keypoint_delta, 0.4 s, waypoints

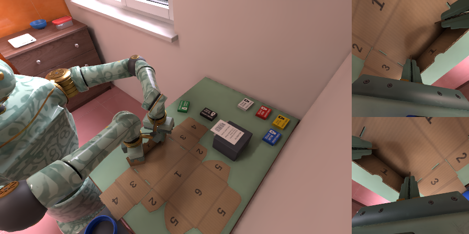R -173 628 346, 1 100 0, 23 0 -97, 2. L -97 628 436, 0 100 -1, -96 0 29, 2. Base. Camera 686, -4 75 66, 100 6 0

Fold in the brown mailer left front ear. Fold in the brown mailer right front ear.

R497503504496499495499499505 L496501506508499504497499501 B500500500
